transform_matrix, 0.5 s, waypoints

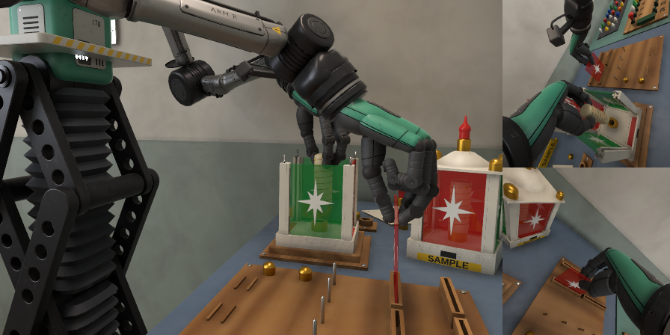R 541 -110 917, 6 -1 -100, 100 0 6, 0, tips 15 38 125, 24 52 126, 6 52 126, -10 40 65, -21 39 59. L 426 76 955, 14 -3 -99, -70 70 -12, 23, tips 15 -27 124, 24 -65 125, 5 -65 125, -10 -43 56, -22 -41 51. Base. Camera 523 -604 1028, -31 94 -13, 95 31 0
right matrix: 0.001 0.998 0.062 0.541 1.000 -0.001 -0.008 -0.110 -0.008 0.062 -0.998 0.917; gripper: 0.000; thumb: 0.015 0.038 0.125; index: 0.024 0.052 0.126; middle: 0.006 0.052 0.126; ring: -0.010 0.040 0.065; little: -0.021 0.039 0.059
left matrix: -0.700 -0.701 0.137 0.426 -0.710 0.703 -0.029 0.076 -0.076 -0.118 -0.990 0.955; gripper: 0.023; thumb: 0.015 -0.027 0.124; index: 0.024 -0.065 0.125; middle: 0.005 -0.065 0.125; ring: -0.010 -0.043 0.056; little: -0.022 -0.041 0.051
base: 0.000 0.000 0.000

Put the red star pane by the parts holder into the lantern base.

right matrix: 0.001 0.998 0.062 0.541 1.000 0.000 -0.008 -0.110 -0.008 0.062 -0.998 0.917; thumb: 0.016 0.052 0.119; index: 0.022 0.044 0.122; middle: 0.005 0.044 0.122; ring: -0.010 0.040 0.059; little: -0.020 0.039 0.054
left matrix: -0.699 -0.699 0.150 0.421 -0.711 0.703 -0.036 0.078 -0.080 -0.132 -0.988 0.952; gripper: 0.008; thumb: 0.015 -0.042 0.120; index: 0.023 -0.058 0.123; middle: 0.006 -0.058 0.122; little: -0.021 -0.041 0.052
